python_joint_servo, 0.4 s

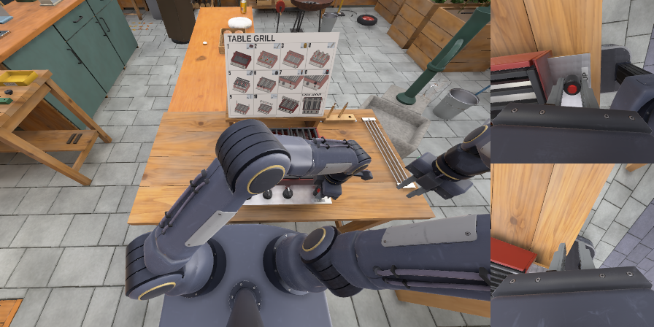R joints 43 -4 -7 106 -15 63 15, 242 -501 1012, 0 0 -100, -86 -50 -1, 22. L joints -66 65 -1 71 -8 62 -32, 281 -276 914, 0 0 -100, -98 21 0, 29. Torso joints 505. Base. Camera 40 -5 1504, 53 -1 -85, -2 -100 0
right.servo_j([0.747, -0.067, -0.124, 1.848, -0.255, 1.097, 0.258])
right.gripper.move(0.022)
left.servo_j([-1.150, 1.142, -0.026, 1.238, -0.134, 1.081, -0.561])
left.gripper.move(0.029)
torso.move(0.505)
base.move(0.000, 0.000, 0.000)

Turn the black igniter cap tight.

left.servo_j([-1.027, 1.151, 0.191, 1.238, -0.354, 1.114, -1.340])
left.gripper.move(0.023)
